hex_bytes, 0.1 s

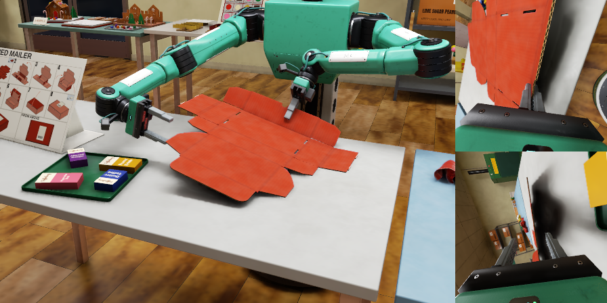R -173 462 1241, 87 25 -43, -23 97 11, 61. L 202 494 1459, -45 76 -47, 22 60 77, 3. Base. Camera 567, 0 39 92, 100 0 0

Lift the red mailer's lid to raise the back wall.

7FF84B89C81E80A8417D4800800800800800800FFF800800800
